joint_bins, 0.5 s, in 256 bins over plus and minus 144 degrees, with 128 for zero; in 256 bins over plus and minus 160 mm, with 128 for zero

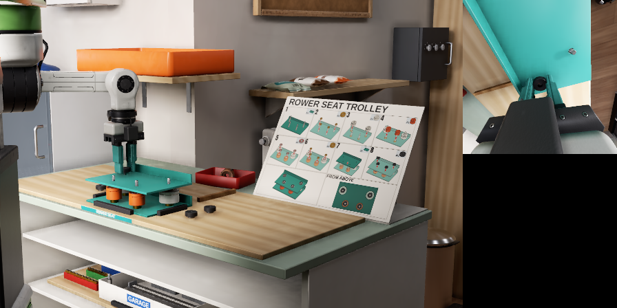R joints -25 87 92 98 -87 -88 72, 751 -199 91, 0 0 -100, -57 82 0, 27. Torso joints 427. Base. Camera -1092 -309 449, 98 -9 -17, -9 -100 0

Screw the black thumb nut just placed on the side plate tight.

128 129 129 128 127 129 182 40 129 128 128 128
